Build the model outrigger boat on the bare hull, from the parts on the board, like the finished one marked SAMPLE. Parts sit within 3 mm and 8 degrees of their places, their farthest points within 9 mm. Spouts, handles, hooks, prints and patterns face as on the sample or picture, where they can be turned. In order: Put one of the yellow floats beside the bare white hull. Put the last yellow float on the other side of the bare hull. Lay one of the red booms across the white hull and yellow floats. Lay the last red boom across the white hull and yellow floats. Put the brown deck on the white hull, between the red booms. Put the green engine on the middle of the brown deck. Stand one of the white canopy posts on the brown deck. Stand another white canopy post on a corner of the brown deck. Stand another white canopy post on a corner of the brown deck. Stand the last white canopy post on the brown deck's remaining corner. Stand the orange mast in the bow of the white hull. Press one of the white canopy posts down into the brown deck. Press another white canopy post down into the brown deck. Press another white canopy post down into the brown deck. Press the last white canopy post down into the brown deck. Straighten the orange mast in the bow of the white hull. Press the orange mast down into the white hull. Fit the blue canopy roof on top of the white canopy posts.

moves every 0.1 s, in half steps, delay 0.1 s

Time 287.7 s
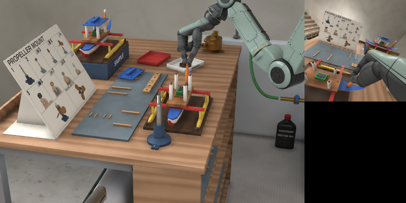C525 R529661686488596473409500542000t518546649i523561650m508552585r486549575e608654635

R500500500t503514496i502488496r500501497
Rm500500496r500501497
R500502500t502504498i500497499m500500496r500501497
Rt502499500i500503501m500501499r500500499
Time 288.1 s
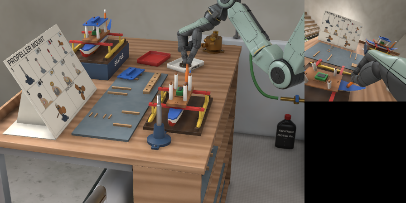C525 R528662686488596473409500542000t517547649i523560650m508553581r486550572e608654635

Rt502500499m500500505r500499503
Rt502504499i501500500m500500506r500498505
Rt502507498i501495498
Rt502511496i502490496m500500499r501500500
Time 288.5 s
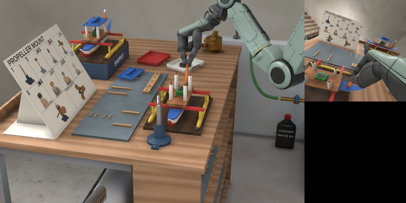C525 R528662686488596473409500542000t518547648i523562650m508553584r486549574e608654635

Rt501503499i500498499m500500496r500501497
R500498500
R500496500m500500499
R500494500m500500501
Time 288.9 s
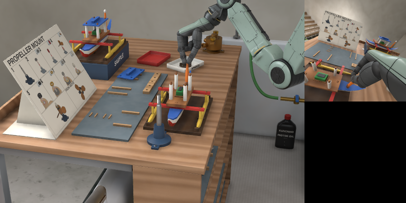C525 R528662686488596473409500542000t518548648i523562650m508553580r486550572e608654635

R500494500r500500501
R500494500t501502499m500500501
R500492500
R500490500
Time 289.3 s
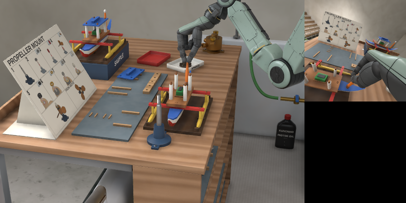C525 R528660686488596474409500542000t518547648i523562650m508553582r486550573e608654636

R500488500
R500478500
R500468500
R500468500
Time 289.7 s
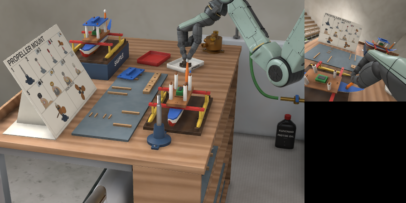C525 R528657686488596473409500542000t518547648i523562650m508553582r486550573e607653637

R500474500
R500484500
R500492500
hold
